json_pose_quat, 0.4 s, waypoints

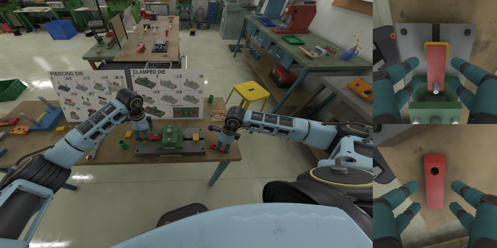R 371 -290 44, 0 0 -100, 80 -60 0, 46, tips 19 -31 131, 19 31 131, -19 31 131, -19 -31 131. L 505 68 111, 1 -1 -100, 97 -26 1, 44, tips 19 30 130, 19 -30 131, -19 -30 131, -19 30 130. Base. Camera 126 -24 624, 59 -17 -79, -28 -96 0
{"right": {"position": [0.371, -0.290, 0.044], "rotation": [0.002, -0.895, -0.446, 0.000], "gripper": 0.046, "thumb": [0.019, -0.031, 0.131], "index": [0.019, 0.031, 0.131], "middle": [-0.019, 0.031, 0.131], "ring": [-0.019, -0.031, 0.131]}, "left": {"position": [0.505, 0.068, 0.111], "rotation": [0.007, 0.793, 0.610, 0.001], "gripper": 0.044, "thumb": [0.019, 0.030, 0.130], "index": [0.019, -0.030, 0.131], "middle": [-0.019, -0.030, 0.131], "ring": [-0.019, 0.030, 0.130]}, "base": [0.000, 0.000, 0.000]}

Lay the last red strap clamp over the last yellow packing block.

{"right": {"position": [0.371, -0.290, 0.017], "rotation": [-0.001, -0.894, -0.448, 0.001], "gripper": 0.022, "thumb": [0.019, -0.018, 0.131], "index": [0.019, 0.018, 0.131], "middle": [-0.019, 0.018, 0.131], "ring": [-0.019, -0.018, 0.131]}, "left": {"position": [0.506, 0.175, 0.133], "rotation": [0.006, 0.793, 0.609, 0.000], "thumb": [0.019, 0.030, 0.131]}}
